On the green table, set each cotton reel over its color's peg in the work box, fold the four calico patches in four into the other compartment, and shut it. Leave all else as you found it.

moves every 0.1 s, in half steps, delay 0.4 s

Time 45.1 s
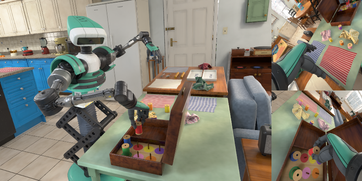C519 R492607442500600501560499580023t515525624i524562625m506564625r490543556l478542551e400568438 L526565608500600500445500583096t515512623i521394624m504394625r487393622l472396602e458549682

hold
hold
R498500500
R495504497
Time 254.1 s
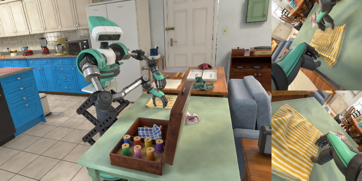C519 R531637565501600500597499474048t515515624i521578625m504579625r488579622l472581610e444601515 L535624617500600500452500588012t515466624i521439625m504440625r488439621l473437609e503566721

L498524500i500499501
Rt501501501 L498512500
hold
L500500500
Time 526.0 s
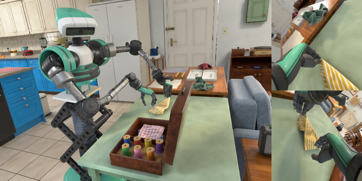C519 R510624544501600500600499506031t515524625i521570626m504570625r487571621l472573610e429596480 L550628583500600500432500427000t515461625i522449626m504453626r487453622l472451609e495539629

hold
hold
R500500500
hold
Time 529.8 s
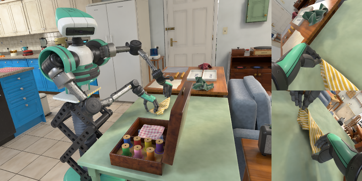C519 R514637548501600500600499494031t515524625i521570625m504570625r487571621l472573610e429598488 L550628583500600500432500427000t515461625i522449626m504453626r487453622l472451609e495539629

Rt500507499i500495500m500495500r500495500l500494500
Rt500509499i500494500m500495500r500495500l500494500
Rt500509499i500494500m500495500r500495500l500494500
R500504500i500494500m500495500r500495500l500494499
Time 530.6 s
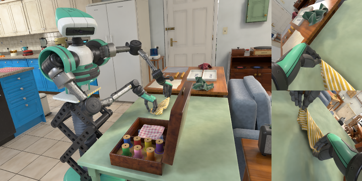C519 R514637548500600500600500494007t515535625i521558626m504557625r487558621l472559610e429598488 L550628583500600500432500427000t515461625i522449626m504453626r487453622l472451609e495539629

Rt501506498i499496499m500499499r500495500
Rt501511496i499493497m500498498
Rt502515495i499490497m501497498
hold
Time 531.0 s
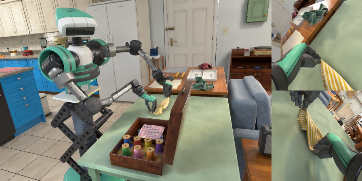C519 R514637548501600500600499494000t514539625i522553626m504552626r487552622l472551609e429598489 L550628583500600500432500427000t515461625i522449626m504453626r487453622l472451609e495539629

hold
hold
hold
R497492497
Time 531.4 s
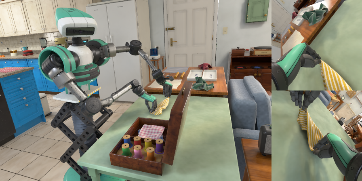C519 R514637548501600500600499494000t514540625i522552626m504551625r487547622l472549609e429598489 L550628583500600500432500427000t515461625i522449626m504453626r487453622l472451609e495539629

R499478494
R501468494
R499464494
R499462494500500502500
R499466494
R500480498
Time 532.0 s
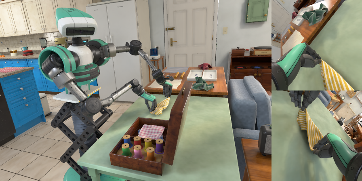C519 R513635547500600500600500494000t515540625i522552626m505551625r487547622l472549609e429598488 L550629583500600500432500427000t515461625i522449626m504453626r487453622l472451609e495539629

R500492500
hold
hold
hold
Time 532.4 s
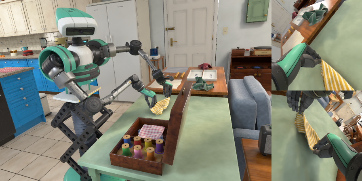C519 R513628546499600500600501494000t515540625i522552626m505551625r487547622l472549609e431597487 L550628583500600500432500427000t515461625i522449626m504453626r487453622l472451609e495539629

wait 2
R498494498 L500494498500508500500
R499486496498498500500 L497490497500514500500
R498478492498496500500 L497484497500520500500
R500472492500494500500 L499480496500524500500
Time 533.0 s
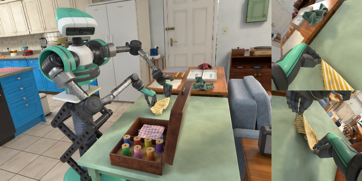C519 R513627546499600500600501494000t515540625i522552626m505551625r487547622l472549609e431597487 L550628583500600500432500427000t515461625i522449626m504453626r487453622l472451609e495539629

R500470492 L499478494500528500500
R500470492500496500500 L497478495500528500500
R500472492500496500500 L497478495500528500500
R502472491500496500500 L497478495500528500500
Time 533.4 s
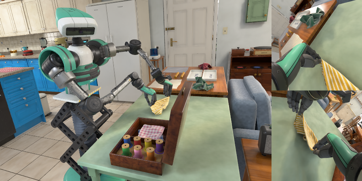C519 R513624545499600500600501496000t515540625i522552626m505551625r487547622l472549609e431596487 L550626582500600500424500435000t515461625i522449626m504453626r487453622l472451609e494538632

R502472489500496500500 L496478493500528500500
R501474487e507488486 L496478493500528500500e483502526
R501476485 L494478493498526500500
R503476483 L494478493498526500500
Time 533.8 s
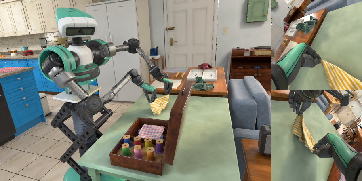C519 R514618543499600500600501499000t515540625i522552626m505551625r487547622l472549609e433595485 L549622581500600500412500452000t515461625i522449626m504453626r487453622l472451609e492536637

R501476484 L494476491500528498500
R500476482 L492476490500528500500
R500478480 L489476488500528500500
R497478478 L487476486500528500500
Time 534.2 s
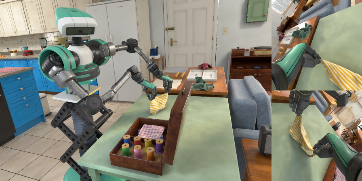C519 R514612541499600500600501501000t515540625i522552626m505551625r487547622l472549609e434593483 L548617579500600500405500470000t515461625i522449626m504453626r487453622l472451609e489536642

R495476478 L485476487500528500500
R495476478e507486474 L485474487500528500500
R497476476e511478465 L485474485498528500500
R499478474e507480468 L485474485498526500500
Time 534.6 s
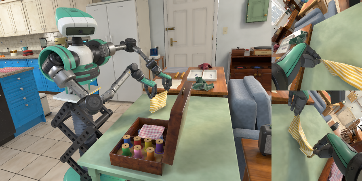C519 R514608536500600500600500501000t515540625i522552626m505551625r487547622l472549609e435592481 L547612577500600500400500490000t514461625i522449626m504453626r487453622l472451609e485535647

R499480476500502500500e506478470 L485472485500526500500
R497480474e505476466 L483474485500528500500
R496480472500504500500e500482469 L480472482500528500500
R495482468 L475474481500528500500
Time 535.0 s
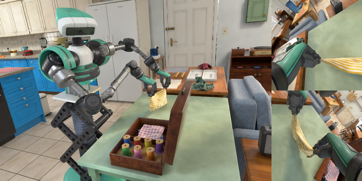C519 R514603532500600500600500501000t515540625i522552626m505551625r487547622l472549609e436589476 L543607574500600499401500511000t514460625i522450626m504452626r487453622l472451609e482534650

R495484464500504502500 L473472479500524500500
R493484465500504502500 L469476478500522500500
R495486466500506500500 L469478480500518500500
R496488470 L474480481498514500500
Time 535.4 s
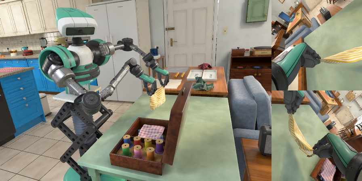C519 R513599526500600500600500498000t515540625i522552626m505551625r487547622l472549609e436585469 L540601570500600500405500530000t514460625i522450626m504452626r487453622l472451609e479533653

R497490476500504500500 L479484486498512502500
R499492484 L486490491500508502500
L493496495500504500500
L497498497
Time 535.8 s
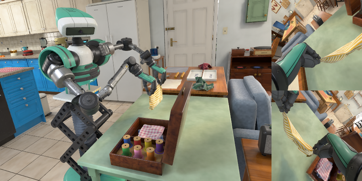C519 R512596519499600500600501495000t515540625i522552626m505551625r487547622l472549609e435584465 L533597566500600500410501544000t514460625i522450626m503452626r487453622l472451609e478533655

hold
hold
hold
hold
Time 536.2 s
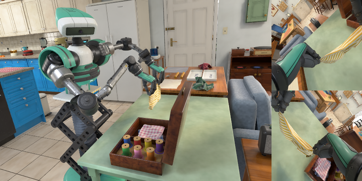C519 R512595516499600500600501494000t515540625i522552626m505551625r487547622l472549609e434584463 L531595564500600499413500549000t513460625i522450626m503452626r487453622l472451609e477532655

hold
R500482502500498500500 L500500500500502500500
R501462506500496500500 L498500498500504500500
R504442511500492500500 L497498497500504500500e503492497
R505430515500490500500 L497498495500504500500
R505424515500490500500e538456504 L498498492500506500500
R506424517500490500500e540440494 L497502495500506500500
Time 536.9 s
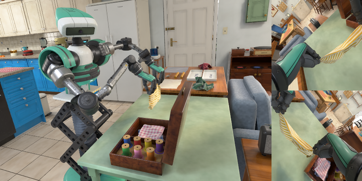C519 R512592516499600500600501495000t515540625i522552626m505551625r487547622l472549609e434583464 L531595564500600499413500549000t513460625i522450626m503452626r487453622l472451609e477532655

R509424523500492500500e541426489 L497500495500506500500
R510428529e539418492 L497498495500506500500
R511436532500498500500e534420497 L499498494500506500500
R511444530e527424500 L499498494500506500500
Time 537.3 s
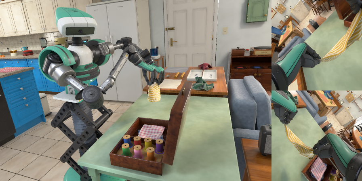C519 R513578519499600500600501501000t515540625i522552626m505551625r487547622l472549609e441577465 L530595563500600500415500553000t513460625i522450626m503452626r487453622l472451609e478531654

R509456525e518434500
R500468520e509446496 L492500500500502500500
R464482524e499456484 L458500515
R436492528e494476481 L434500524
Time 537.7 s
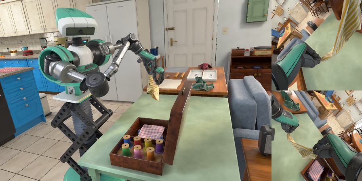C519 R515564525499600499600501504000t515540625i522552626m505551625r487547622l472549609e449560464 L530595562500600500417500556000t513460625i522450626m503452626r487453622l472451609e478532654

R481498506e496490491 L481498506
R551500479 L553498479
R598500461 L598500461
R594506462 L592504462
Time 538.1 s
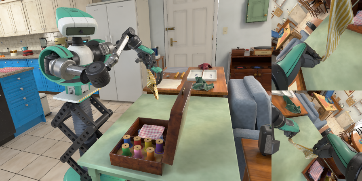C519 R512558530499600500600501505000t515540625i522552626m505551625r487547622l472549609e451548463 L525595563500600500418500557000t513460625i522450626m503452626r487453622l472451609e476532656

R522502489 L523500491e512492487
R443498522 L443496522e471506537
R398494542 L398494542e445520559
R406496538 L406498538e446526552
